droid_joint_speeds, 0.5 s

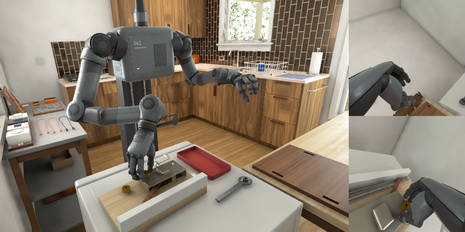R joints 7 30 -34 110 -9 -101 96, 497 -258 79, 2 1 -100, 49 -87 1, 36, tips 17 20 123, 26 73 124, 6 73 124, -13 40 66. L joints -25 34 1 137 50 -19 -15, 508 249 253, 70 -30 -65, -60 25 -76, 36, tips 17 -21 124, 26 -73 125, 6 -73 124, -13 -40 67. Torso joints 781. Camera 1046 -506 482, -78 53 -33, 57 82 -4

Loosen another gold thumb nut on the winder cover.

[-0.03, 0.05, 0.00, 0.04, 0.02, 0.07, -0.06, 0.80, 0.001, 0.018, 0.000, -0.001, -0.019, 0.000, 0.000, -0.014, 0.000, 0.000, 0.000, 0.000, 0.00, 0.00, 0.00, 0.00, 0.00, 0.00, 0.00, 0.63, 0.000, 0.000, 0.000, 0.000, 0.000, 0.000, 0.000, 0.000, 0.000, 0.000, 0.000, 0.000, 0.000]
